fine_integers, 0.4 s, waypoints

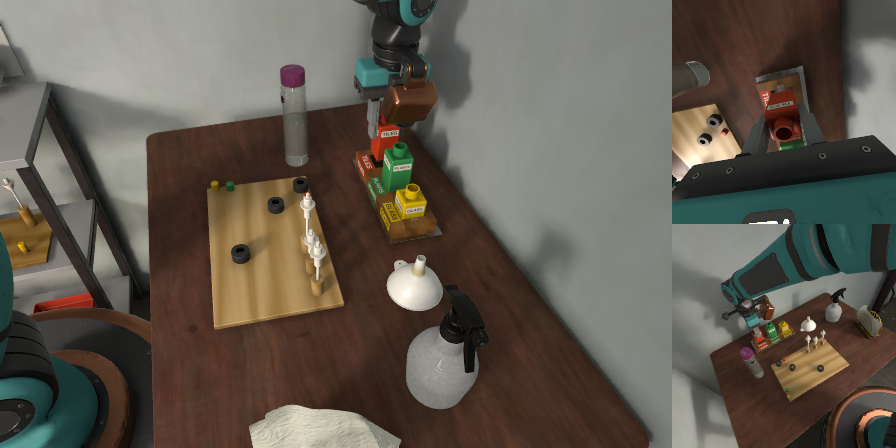R 724 65 96, 0 0 -100, 95 -30 0, 38. Camera 291 -460 522, 39 60 -70, 85 -52 2
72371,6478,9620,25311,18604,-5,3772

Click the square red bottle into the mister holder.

72339,6389,8687,25310,18615,-13,2792
